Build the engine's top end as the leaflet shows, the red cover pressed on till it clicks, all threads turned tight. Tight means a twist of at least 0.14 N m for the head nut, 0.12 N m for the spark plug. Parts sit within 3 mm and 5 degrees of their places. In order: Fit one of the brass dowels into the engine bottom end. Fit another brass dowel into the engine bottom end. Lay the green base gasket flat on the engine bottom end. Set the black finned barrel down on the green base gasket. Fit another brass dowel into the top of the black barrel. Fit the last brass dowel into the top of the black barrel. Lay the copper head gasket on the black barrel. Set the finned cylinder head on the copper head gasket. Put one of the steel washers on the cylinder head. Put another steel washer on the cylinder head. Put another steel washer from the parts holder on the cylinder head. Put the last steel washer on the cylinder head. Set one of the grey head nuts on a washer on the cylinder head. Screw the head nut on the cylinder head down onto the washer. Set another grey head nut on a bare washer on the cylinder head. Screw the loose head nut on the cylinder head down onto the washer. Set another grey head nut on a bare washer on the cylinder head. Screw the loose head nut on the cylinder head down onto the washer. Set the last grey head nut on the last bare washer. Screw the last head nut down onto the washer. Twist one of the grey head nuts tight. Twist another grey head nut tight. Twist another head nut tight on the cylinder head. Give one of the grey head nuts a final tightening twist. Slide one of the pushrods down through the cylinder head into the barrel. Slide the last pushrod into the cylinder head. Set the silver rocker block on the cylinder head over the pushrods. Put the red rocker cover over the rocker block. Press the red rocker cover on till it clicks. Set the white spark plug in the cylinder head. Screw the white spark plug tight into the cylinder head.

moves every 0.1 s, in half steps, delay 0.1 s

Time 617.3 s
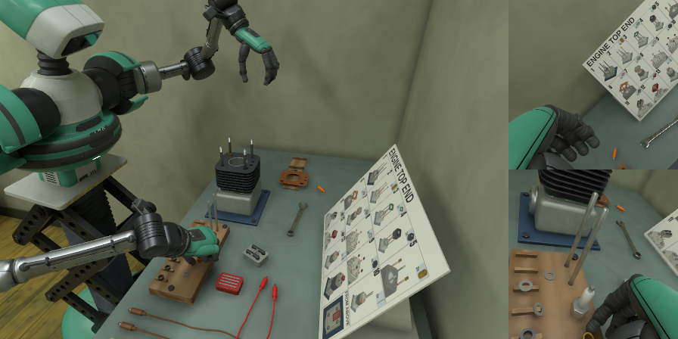C530 R463637378487597521576496565006t515532625i515562625m507544575r490540566l479539560e375586320 L500547464500600500409500542053t515487624i521419626m504419625r487419622l473417609e446549536

Rt500506499i501495500
Rt500503499i500498499
Rt501507498i501494498m500500498r500500498l500500498
Rt501509497i501492497m500500497r500500497l501500497
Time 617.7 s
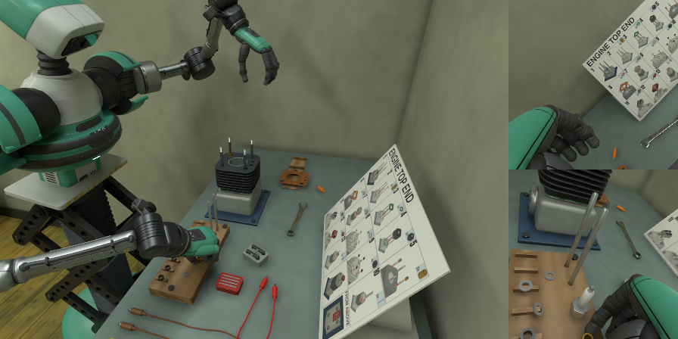C530 R463637378487597521576496565001t515535625i516560626m507544574r490540566l478539560e375586320 L500547464500600500409500542053t515487624i521419626m504419625r487419622l473417609e446549536

hold
Ri501491497m500500497r500500497l501501497
Rm500500497r500500497
Rm500500497l500500498
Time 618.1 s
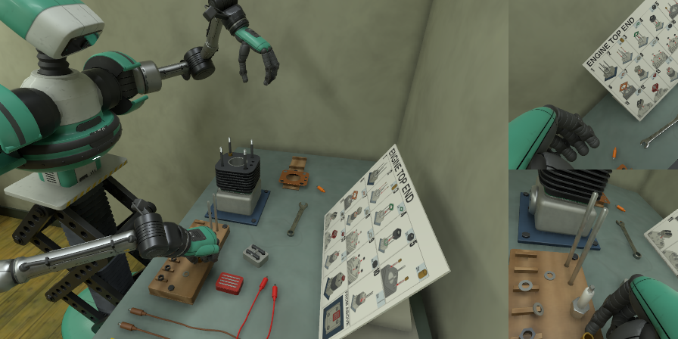C530 R463637378487597521576496565000t515536624i516560625m507544571r490540563l479540556e375586320 L500547464500600500409500542053t515487624i521419626m504419625r487419622l473417609e446549536

Rm500500497r500500497l500500498
hold
R502486502500502500500i501492498m500500497r500501497l500501498
R504462502500504500500
R519440508500512500500m500500497r500501498l500501498
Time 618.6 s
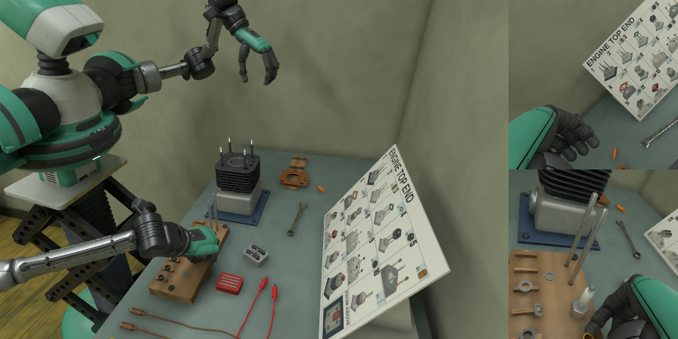C530 R463636378487597521576496564001t515536624i516559625m507544567r490540559l479540554e375586320 L500547464500600500409500542053t515487624i521419626m504419625r487419622l473417609e446549536

R542428517500522500500
R561424527500532500500m500500497r500501498l500501498
R570424533500536500500
R570426535500536500500
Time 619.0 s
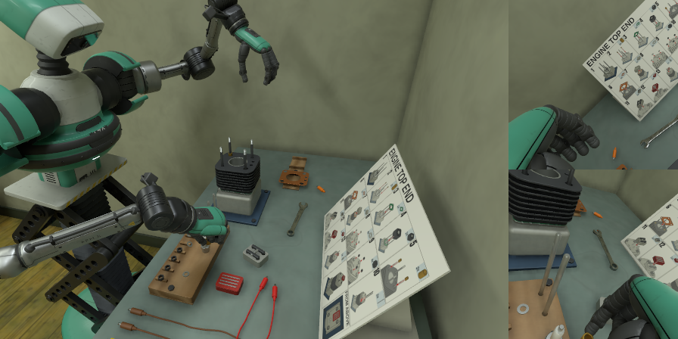C530 R471622381491597522585496552001t515536624i516560625m507544564r490541557l478541552e381583320 L499547464500600500409500542053t515487624i521419626m504419625r487419622l473417609e446549536

R569428539500538498500e567484527
R564428547500538498500
R555428560502538498500
R542432572502538500500
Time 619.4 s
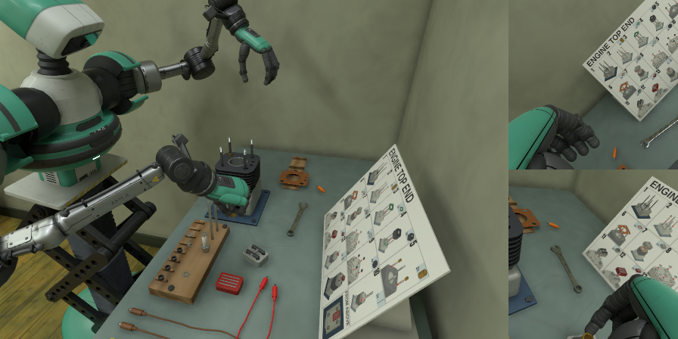C530 R487605390498597524597496525001t515536624i516560625m507544563r490542556l478542551e399580328 L499547464500600500409500542053t515487624i521419626m504419625r487419622l473417609e446549536

R529436581500536500500
R518440589500534500500
R508444594500534500500
R499450597500532500500
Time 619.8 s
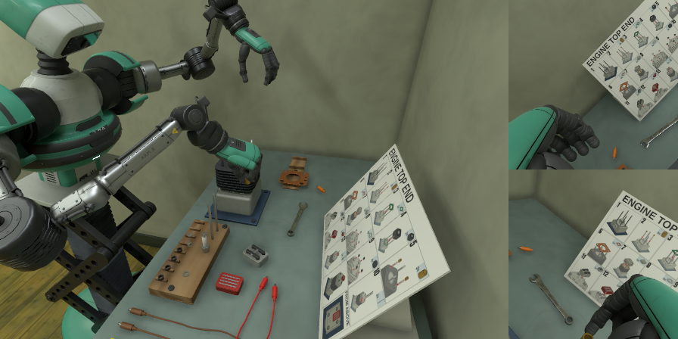C530 R493594405504597524600496502001t515536624i516560625m507544563r490542556l478542551e410577337 L500547464500600500409500542053t515487624i521419626m504419625r487419622l473417609e446549536

R489456600500528500500e560468572
R482466595500524500500
R481474585500520500500
R483486564500514500500
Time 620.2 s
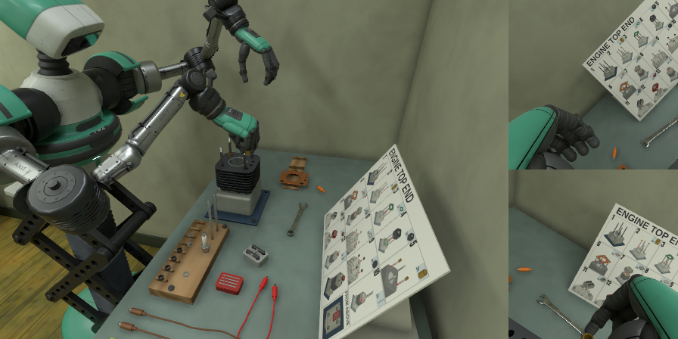C530 R492585425509597523598496482001t515536624i516560625m507544563r490542556l478542551e423572351 L500547464500600500409500542053t515487624i521419626m504419625r487419622l473417609e446549536

R490504537500508500500
R496512515
hold
hold
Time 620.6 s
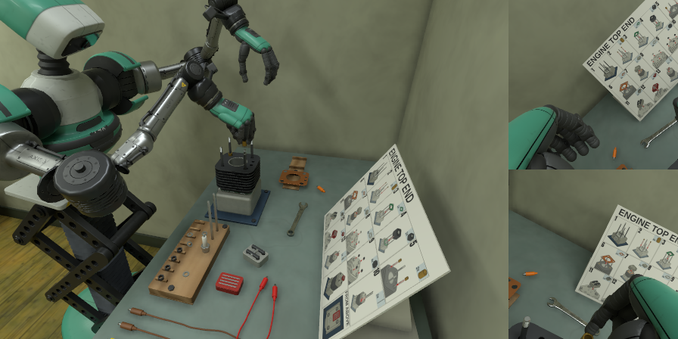C530 R490584434510597522597495474001t515536624i516560625m507544563r490542556l478542551e426571359 L499547465500600500409500542053t515487624i521419626m504419625r487419622l473417609e446549536

hold
hold
R498502500
R500506498
R500510498
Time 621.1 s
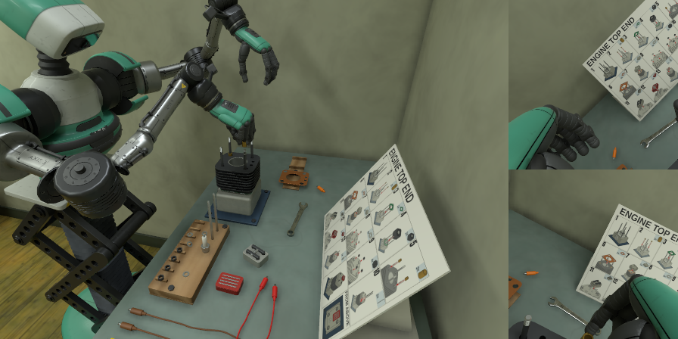C530 R490585434510597522597496475001t515536624i516560625m507544563r490542556l478542551e426571359 L500547464500600500409500542053t515487624i521419626m504419625r487419622l473417609e446549536

R500510500
R500510500
R500508500
R500508498
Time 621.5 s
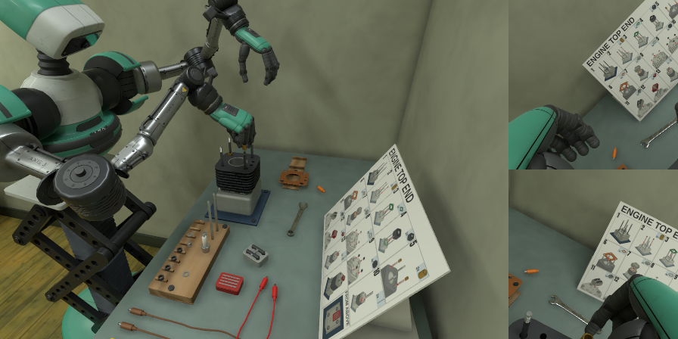C530 R490587434510597522597496475001t515536624i516560625m507544563r490542556l478542551e426572359 L500547464500600500409500542053t515487624i521419626m504419625r487419622l473417609e446549536

R500508500
R500508500
hold
hold
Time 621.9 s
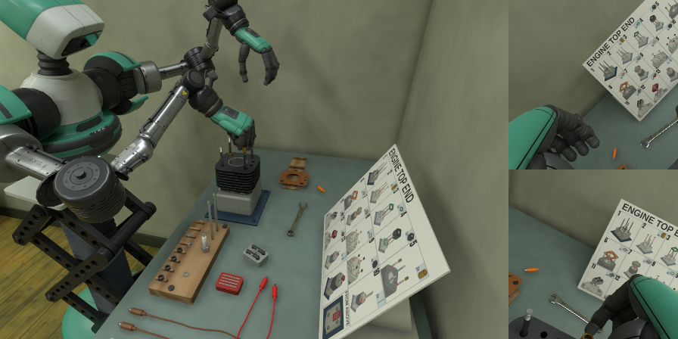C530 R490589434510597522597496475001t515536624i516560625m507544563r490542556l478542551e425573358 L500547464500600500409500542053t515487624i521419626m504419625r487419622l473417609e446549536

hold
R500516500
R500534500
R500548498
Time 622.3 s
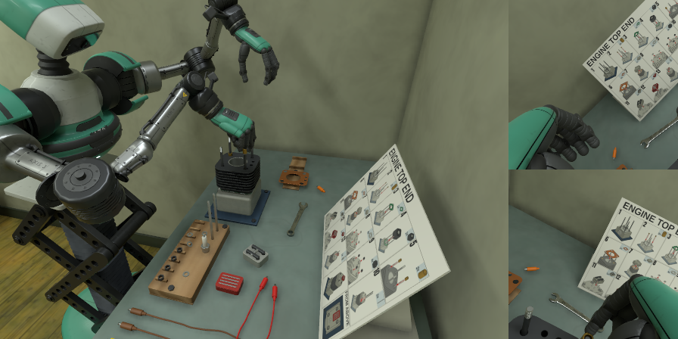C530 R490592434510597522597496475001t515536624i516560625m507544563r490542556l478542551e425575358 L499547464500600500409500542053t515487624i521419626m504419625r487419622l473417609e446549536

R500548498
R498542500e491514493
R498532500
hold
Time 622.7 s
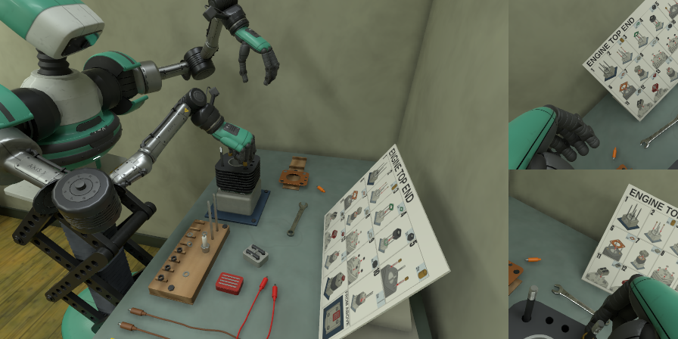C530 R490601434510597522597496475001t515536624i516560625m507544563r490542556l478542551e423578357 L500547464500600500409500542053t515487624i521419626m504419625r487419622l473417609e446549536

R500506500t501507498i501491497m500501500r499501500
hold
hold
R500502500
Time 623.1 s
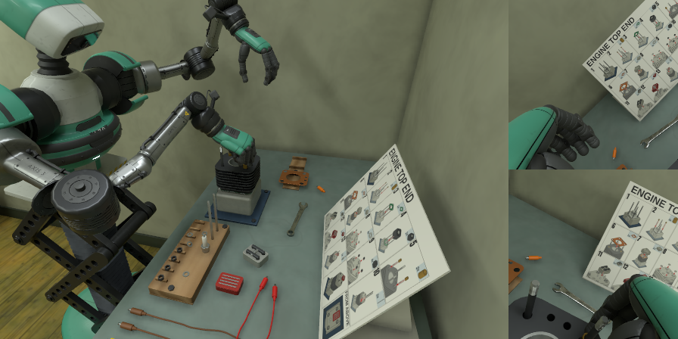C530 R491602434510597522597496475001t515536624i516559625m507545563r490543556l478542551e423579357 L500547464500600500409500542053t515487624i521419626m504419625r487419622l473417609e446549536

R500504500
R498504504
R498502504500502500500
R498502500
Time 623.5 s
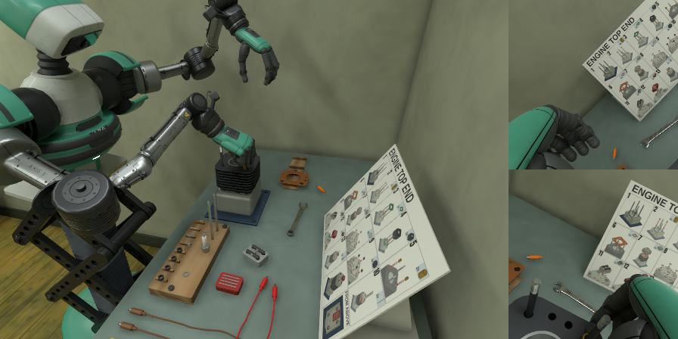C530 R490603435510597522597496475001t515536624i516559625m507545563r489543556l478542551e423579357 L500547464500600500409500542053t515487624i521419626m504419625r487419622l473417609e446549536

R497500494
R498500498
R500500504
R500500502
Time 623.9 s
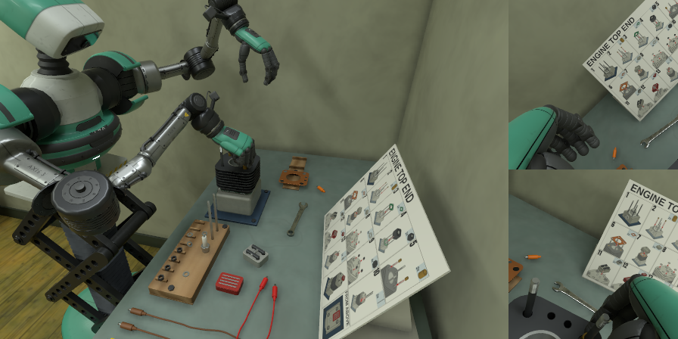C530 R490603434510597522596496474001t515536624i516559625m507545563r489543556l478542551e423579357 L500547464500600500409500542053t515487624i521419626m504419625r487419622l473417609e446549536

R500500496
R500500498
R502500504
R502502502
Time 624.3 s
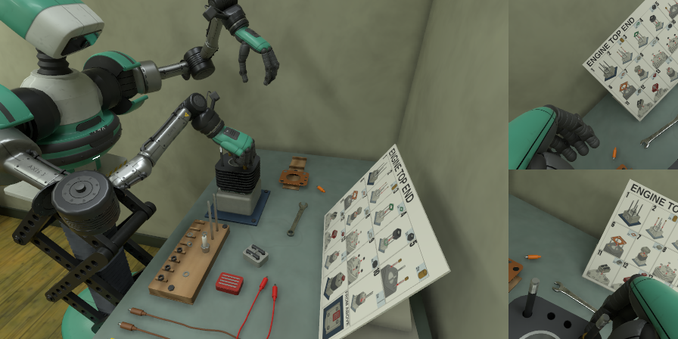C530 R490603434510597522596496474001t515536624i516559625m507545563r489543556l478542551e423579357 L499547464500600500409500542053t515487624i521419626m504419625r487419622l473417609e446549536

R499500494
R502500498
R503500506
R502500502
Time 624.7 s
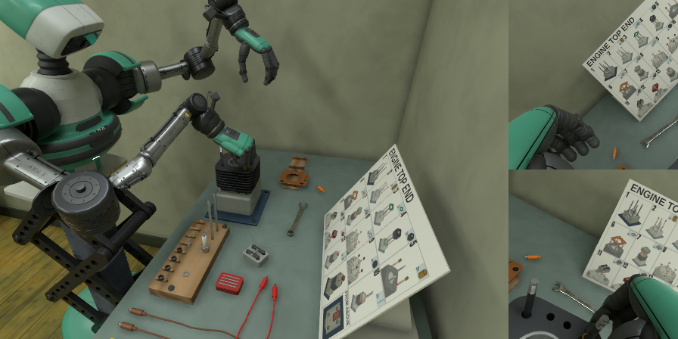C530 R491603434510597522596496474001t515535624i516559625m507545563r489543556l478542551e423579357 L499547464500600500409500542053t515487624i521419626m504419625r487419622l473417609e446549536

R499500494
R502500498
R503500506
R502500502
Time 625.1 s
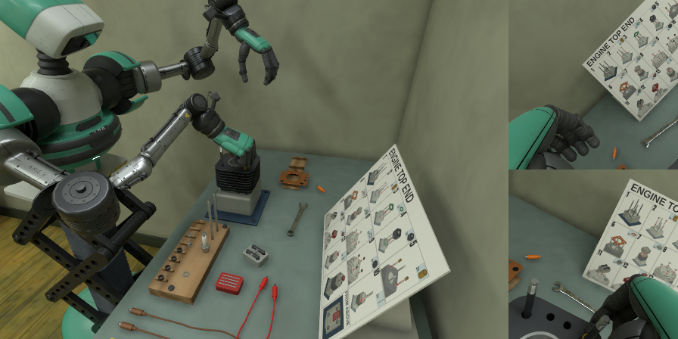C530 R491603434510597522596496474002t515535625i516558625m507545563r489543556l478542551e423580357 L499547464500600500409500542053t515487624i521419626m504419625r487419622l473417609e446549536

R499500494
R500500496
R498500502
hold
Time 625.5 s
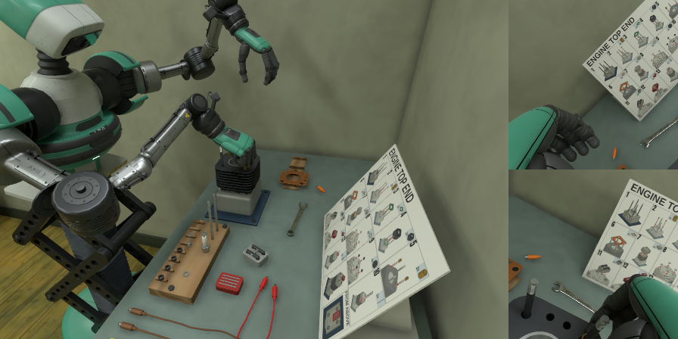C530 R491603434510597522596496474002t515535625i516558625m507545563r489543556l478542551e423580357 L499547465500600500409500542053t515487624i521419626m504419625r487419622l473417609e446549536

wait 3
Rt501504499i501496499
R498496498t500499500i500499500
R497488488i500501500
R494482481t500498500i500501500
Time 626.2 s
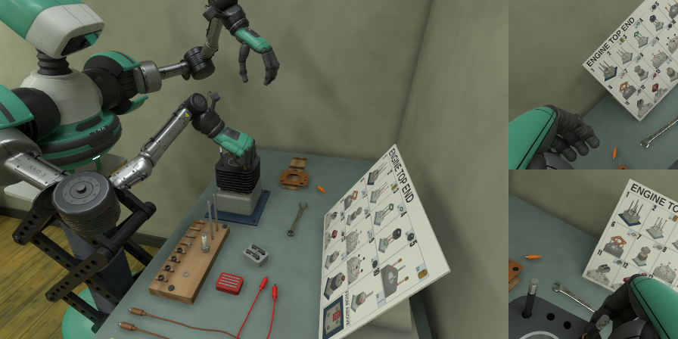C530 R491603434510597522596496474003t515534625i516560626m507545563r489543556l478542551e423580357 L500547464500600500409500542053t515487624i521419626m504419625r487419622l473417609e446549536

R494484485t500498500i500502500
Rt500495500i499504500m500498503r500499502l500499503
Rm500499503r500498506
R500500500m499499507r500499505l501498506
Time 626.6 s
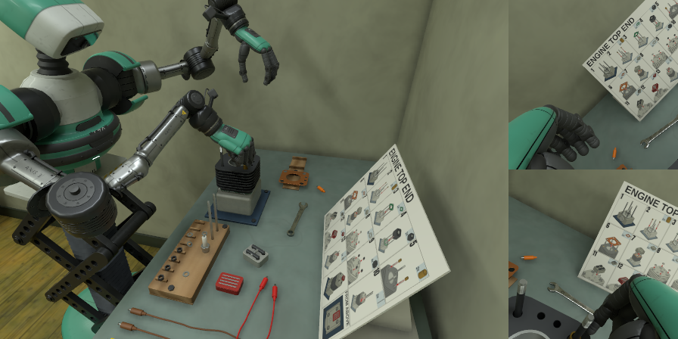C530 R490600431510597522596496474007t515531625i515562625m507544564r490542557l478541552e422579355 L499547464500600500409500542053t515487624i521419626m504419625r487419622l473417609e446549536

R500500502i500501500l501499504
R501500510i500501500r500500502l500500503
R502502518m500500502r500500502l500500502
R504508516m500500502e507496511
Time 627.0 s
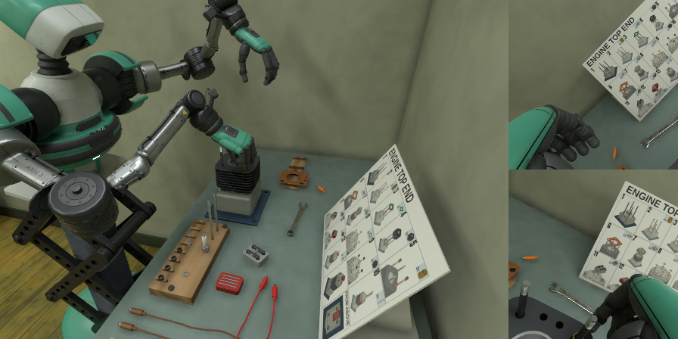C530 R490601433510597522596496474010t515529625i515564625m506544570r490541562l478540557e422579356 L499547464500600500409500542053t515487624i521419626m504419625r487419622l473417609e446549536

R503512510m500500502r500500502
Rm500500502r500500502l501500501
R500502500m500500502
Rm500500502
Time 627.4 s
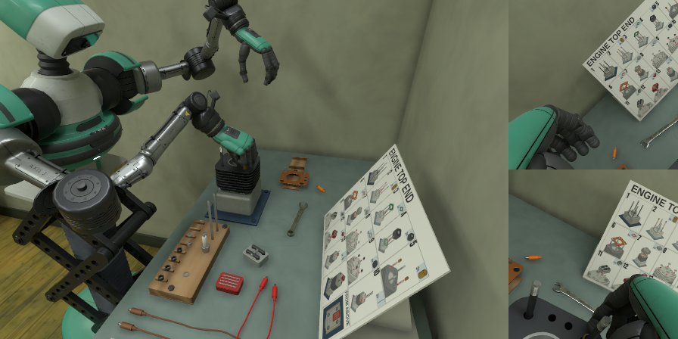C530 R491602434510597522596496474010t515529625i515565625m506543572r490541565l479540559e423579357 L500547464500600500409500542053t515487624i521419626m504419625r487419622l473417609e446549536

Rr500499501l500499501
Rt500503500i500497500
Rt500506500i500495500
hold
Rt500505500i501495500
Rt500505500i501495500
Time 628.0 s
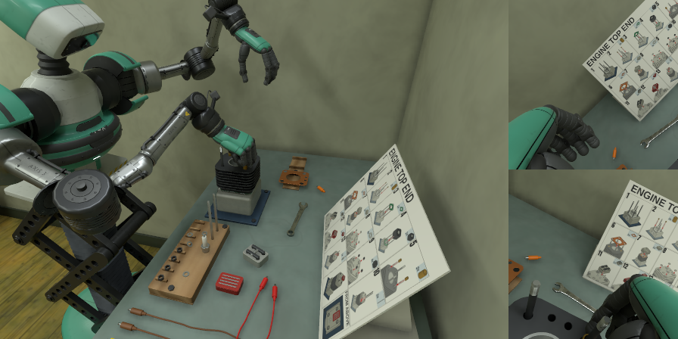C530 R491602434510597522596496474003t515534625i515561626m506543574r490540566l478539560e423579357 L500547464500600500409500542053t515487624i521419626m504419625r487419622l473417609e446549536

Rt500502499i500498499
Rt501507497i501493497m500500499r500500499l501500499
Rt501511496i502489496m500500497r500500497l501500497
Rt501513496i502488496
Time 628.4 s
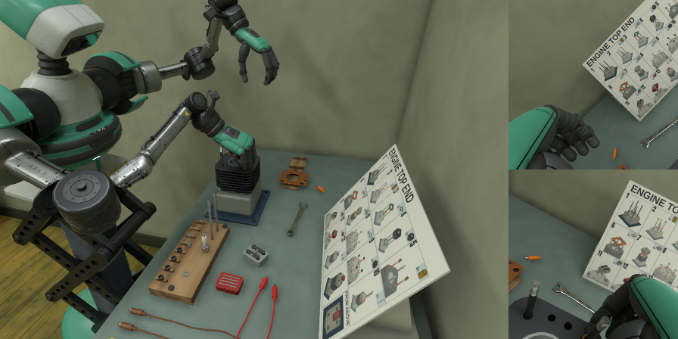C530 R491602434510597522596496474001t515535625i516559625m506543574r490540566l478539560e423579357 L500547464500600500409500542053t515487624i521419626m504419625r487419622l473417609e446549536

Rm500500497r500500497
Rm500500497r500500497l501501497
Rm500500497
Rm500500497r500500497
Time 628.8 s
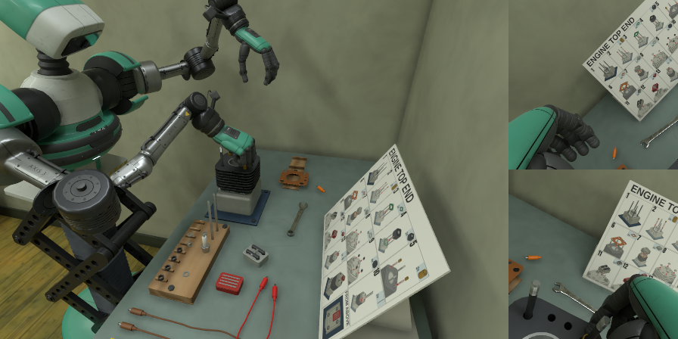C530 R491602434510597522596496474000t515536624i516559625m506544570r490540562l479539556e423579357 L500547464500600500409500542053t515487624i521419626m504419625r487419622l473417609e446549536

Rm500500497r500501497l500500498
hold
Rm500500497r500501497l500500498
R500498500
R500496500
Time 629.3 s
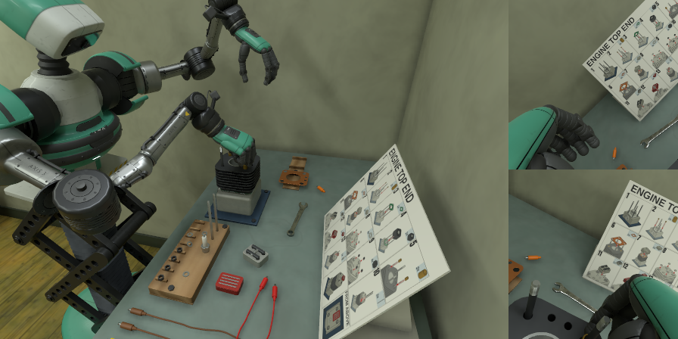C530 R491602434510597522596496474000t515536624i516559625m506544566r490541558l479540553e423579357 L500547464500600500409500542053t515487624i521419626m504419625r487419622l473417609e446549536

Rt502512496m500501498r500501499l500501499
R502498502
hold
Rr500501499l500501499
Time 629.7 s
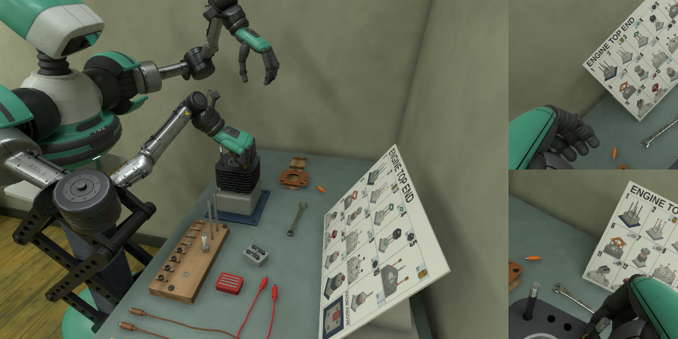C530 R491602434510597522596496474001t515536624i516558625m506545563r490542557l478541551e423579357 L500547464500600500409500542053t515487624i521419626m504419625r487419622l473417609e446549536

hold
R500502502
R500502500
R500502500
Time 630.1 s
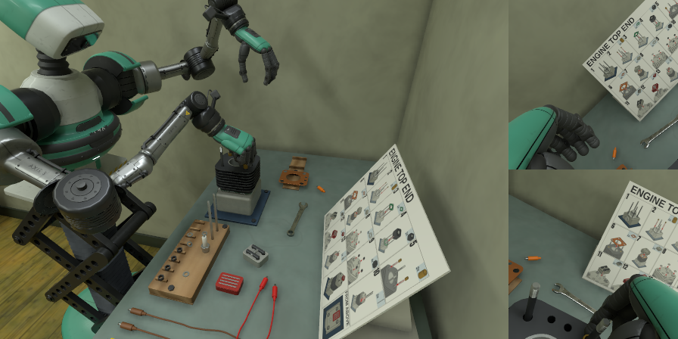C530 R491602435510597522596496474001t515536624i516558625m507545563r490543556l478541551e423579357 L499547464500600500409500542053t515487624i521419626m504419625r487419622l473417609e446549536

R500502500
R500504502
hold
R500502500
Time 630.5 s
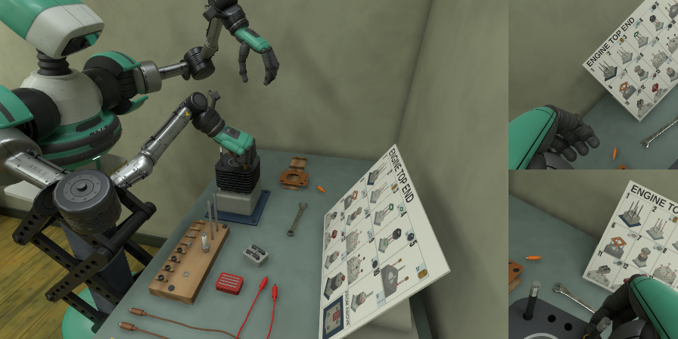C530 R491603435510597522596496474001t515536624i516558625m507545563r490543556l478541551e423579357 L499547464500600500409500542053t515487624i521419626m504419625r487419622l473417609e446549536

hold
R500502500
hold
R500504500
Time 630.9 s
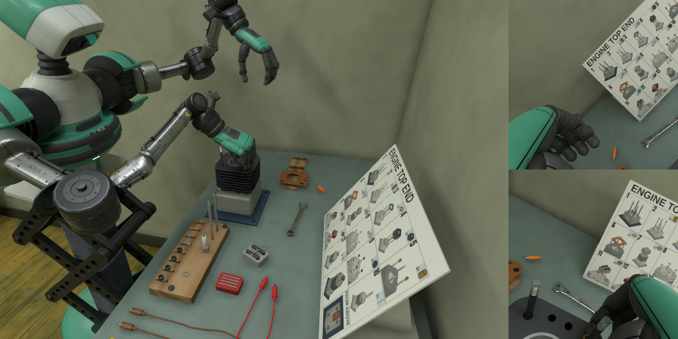C530 R491603434510597522596496474001t515536624i516558625m507545563r490543556l478541551e423579357 L499547464500600500409500542053t515487624i521419626m504419625r487419622l473417609e446549536

hold
hold
hold
R500500502t501506498i501494498
R498498498t500500501i500499500
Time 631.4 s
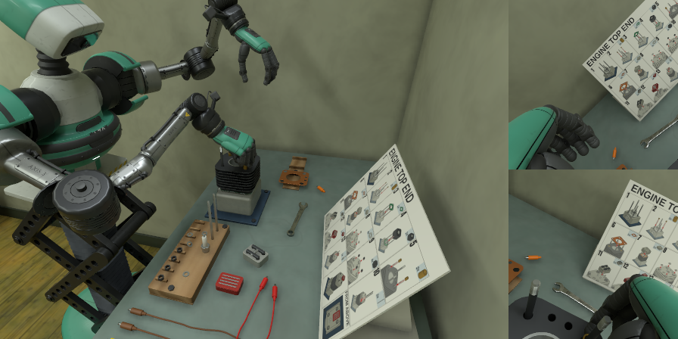C530 R491603434510597522596496474001t516536624i516558625m507545563r490543556l478541551e423579357 L499547464500600500409500542053t515487624i521419626m504419625r487419622l473417609e446549536

R495490489t500499500i500501500
R494484479t500499500i500502500
R494488483t500498499
Rt500495500i500504500m500500502r500499502l500499501
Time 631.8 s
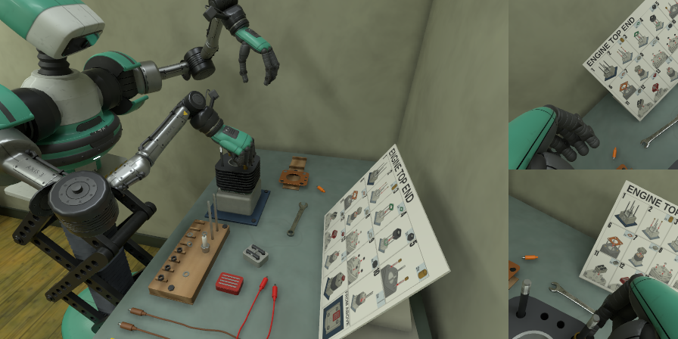C530 R490601432510597522596496474003t516534624i516560625m507545563r490543556l478541551e422579355 L500547464500600500409500542053t515487624i521419626m504419625r487419622l473417609e446549536

R500498500i499503500m500498504r500499504l500499503
Ri499503500m500499507r500497505l501498506
Rm500499503r500500502l500500502
Rt499495501i499507502m500500502r500500502l500500501
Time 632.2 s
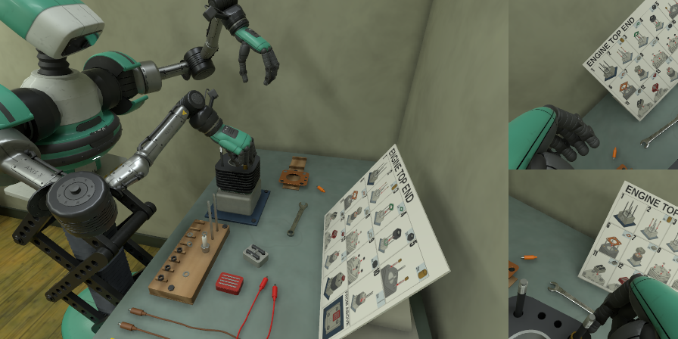C530 R490601432510597522596496474008t515530624i515564625m507543568r490540560l478540555e422579355 L500547464500600500409500542053t515487624i521419626m504419625r487419622l473417609e446549536

Rt499483502i499520502m500500502
Rt500469501i500532500r500500502l501500502
Rt501465498i501533497m500500502r500500503
Rt501473496i501523496m500500504r499501503
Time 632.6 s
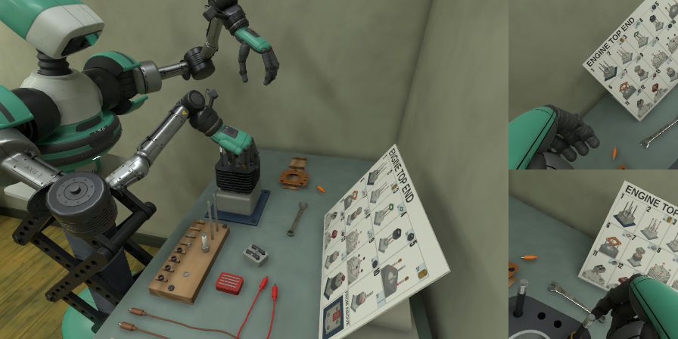C530 R490601431510597522596496474043t515508627i514589627m507543570r490541562l478540555e422579355 L499547464500600500409500542053t515487624i521419626m504419625r487419622l473417609e446549536

Rr500500502l500500502
Ri500503499r500500502
Rl500500502
hold
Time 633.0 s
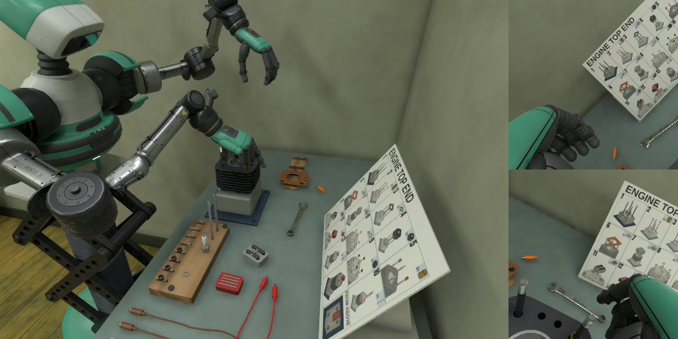C530 R490601432510597522596496474071t515488623i515605624m507543574r490541565l478540558e422579355 L500547464500600500409500542053t515487624i521419626m504419625r487419622l473417609e446549536

Rr500499501
Rl500499501
hold
hold
Rl501500500
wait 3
R498496498t499502501i500499500
R497480492t500512502i500494502
R498460486500500502500t500516501i500489501
R504444483501494510500t500514499i500485499
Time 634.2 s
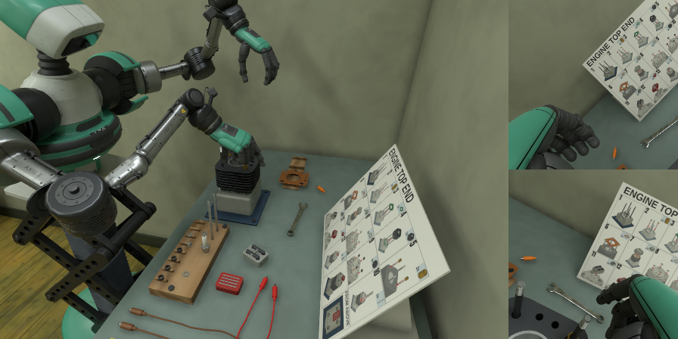C530 R490598431510597522596496474063t515494624i515602625m507543574r490540566l479539559e422578354 L500547464500600500409500542053t515487624i521419626m504419625r487419622l473417609e446549536

R513444487502490518500t500510494i500488496
R524462499503486526500t500506493i500490489
R529490511503484530500i500495492e520472532
R518522516505486530500t500503494i500496493
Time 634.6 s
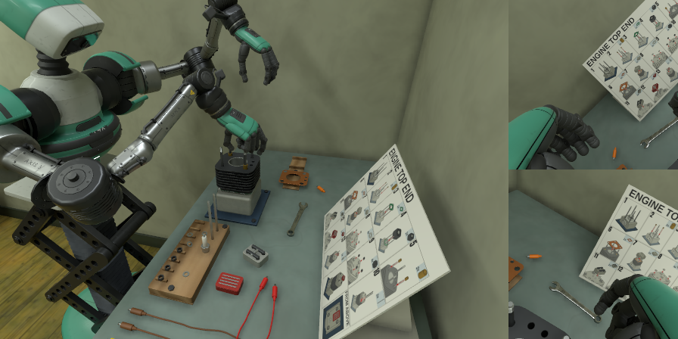C530 R493589430491597524598513483040t516508618i515583616m507543574r490540566l479539559e426571358 L499547464500600500409500542053t515487624i521419626m504419625r487419622l473417609e446549536

R504546516505488528500t500503498i500499501
R493558511504490522500t499507497i500495500m500500498r500500498l500500499
R491556507502494516500t500502499i500499499m499500500r499500500l500499500
R492548503501496508500t500504499i500496498m500500499r500500499l500500499
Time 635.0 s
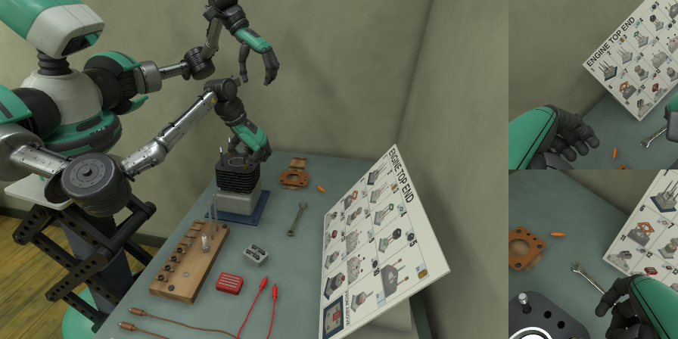C530 R492598432475593526595528490034t515513615i515580616m507543573r490540565l479539559e427573362 L500547464500600500409500542053t515487624i521419626m504419625r487419622l473417609e446549536

R496534502t501506499i501494498m500500497r500500497l500500497
R498518500t501507499i501493498l501500497
R498506500t500496498i500504499m500500502r500500502l500500502
Rt499493499r500500502l500500502
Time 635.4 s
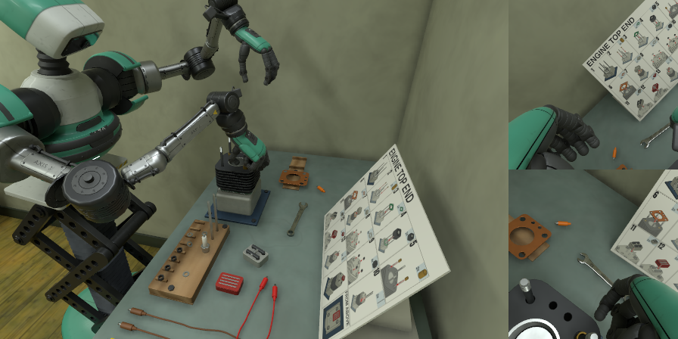C530 R492604432472593526595531492025t516519613i516574613m506543570r490540563l479539556e426576362 L500547464500600500409500542053t515487624i521419626m504419625r487419622l473417609e446549536

Rr500500502l500500502
Rr500500501l500500501
R498500500
R494498501
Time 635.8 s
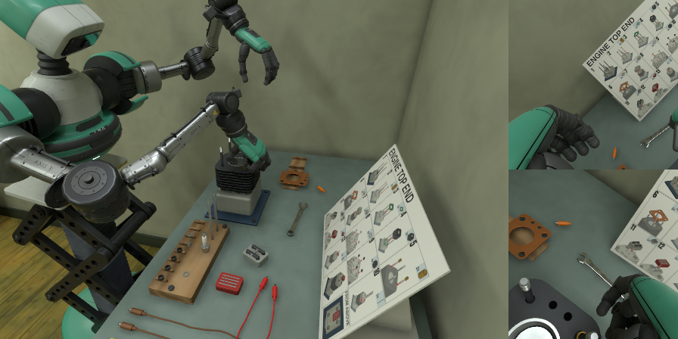C530 R492604432472593526595531492036t515512613i515582613m506543574r490540565l479539559e426577362 L500547464500600500409500542053t515487624i521419626m504419625r487419622l473417609e446549536

R492498501
R492498501
R492500501
R492500501
